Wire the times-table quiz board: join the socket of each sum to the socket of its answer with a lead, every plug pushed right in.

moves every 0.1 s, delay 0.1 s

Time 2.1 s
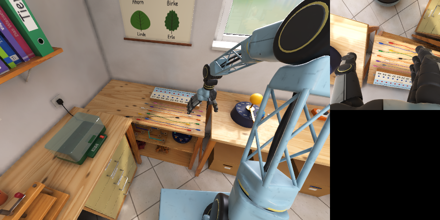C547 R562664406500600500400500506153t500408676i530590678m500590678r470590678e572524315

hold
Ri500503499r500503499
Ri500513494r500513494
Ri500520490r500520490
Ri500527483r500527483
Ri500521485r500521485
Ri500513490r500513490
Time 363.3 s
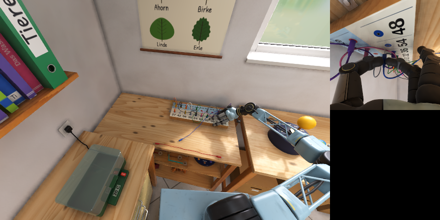C547 R613718441447571546435502424004t500484659i530594676m500511660r470595676e669642297

R500500501
R503499495
R506499489
R507499488
R506500488
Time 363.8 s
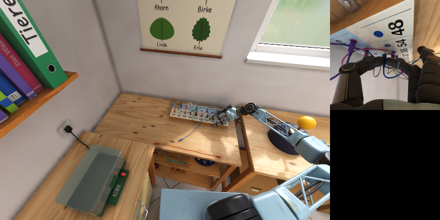C547 R615717439448571547435502424004t500484659i530594676m500511661r470595676e669641297

R504500491
R503500494
hold
hold
hold
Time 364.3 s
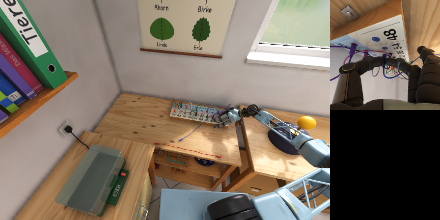C547 R616717436448571547435502424004t500484659i530594676m500511661r470595676e670641292

hold
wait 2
R500499500501500501500
R501499499503500502500
R502500499503500503500
hold
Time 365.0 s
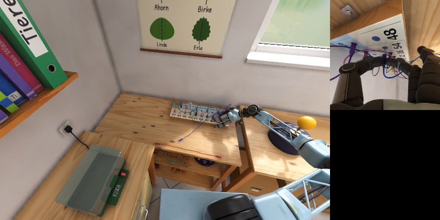C547 R616717436447570548435503424004t500484659i530594676m500511661r470595676e671643291

R500502500
R499502500
R500503500
R500502500
R500503500
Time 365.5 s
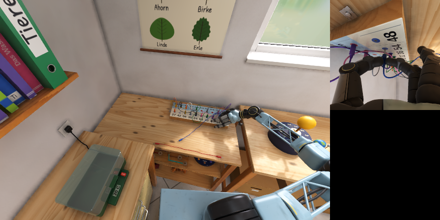C547 R617718436445568549435503424004t500484659i530594676m500511661r470595676e671646290

R500503500
R500504500
R500504500
R500505500
R500505500
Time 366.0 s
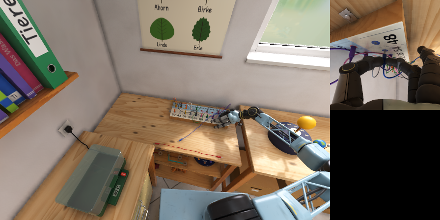C547 R617719436445568549435503424004t500484659i530594676m500511660r470595676e671647290

R500505500
hold
hold
Rt500512492m500482490
Rt500504498m500494497
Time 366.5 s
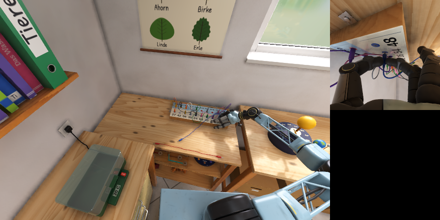C547 R617721436445568549435503424004t500484659i530594676m500511660r470595676e670647291

Rt500499500m500500501
Rm500501500
Rt500499500
Rt500498500m500502499
Rt500496500i500511495m500505500r500511494
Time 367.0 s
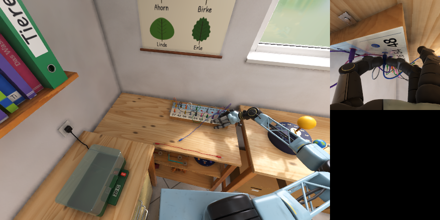C547 R617721436445568549435503424006t500483658i530594676m500512661r470595676e670647290

Ri500517491m500506500r500520489
Ri500520488m500504500r500520488
Ri500518488r500517489
R499499500i500513490r500511492
R498495501498500500500i500508494r500507494
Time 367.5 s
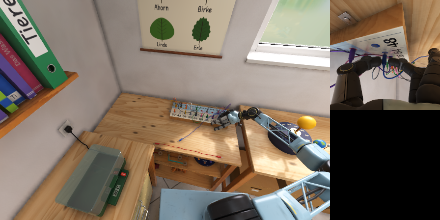C547 R617721436445568549435503424015t500480658i530619662m500518660r470619662e670647291

R497491502496501501500
R496489503494502502500i500502498r500502498
R495491503494502502500t500501500r500503497
R496494503i500501499r500503497
Rr500505496
